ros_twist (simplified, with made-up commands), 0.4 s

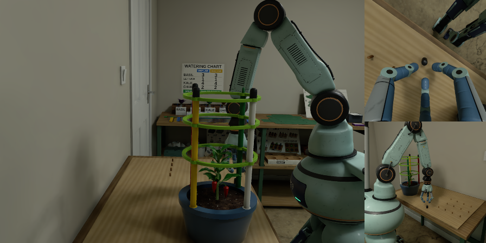R 262 -120 841, -5 -2 -100, -6 100 -2, 33, tips 0 -25 147, 21 12 147, -21 12 146. Base. Camera 458 1079 1257, 2 -98 -19, -100 -3 2

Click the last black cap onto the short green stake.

twist: {linear: {x: -0.001, y: -0.003, z: -0.031}, angular: {x: 0.00, y: 0.00, z: 0.00}}
gripper: {position: 0.033}
thumb: {thumb_x: 0.000, thumb_y: 0.000, thumb_z: 0.000}
index: {index_x: 0.000, index_y: 0.000, index_z: 0.000}
middle: {middle_x: 0.000, middle_y: 0.000, middle_z: 0.000}
cmd_vel: {linear: {x: 0.000, y: 0.000}, angular: {z: 0.000}}
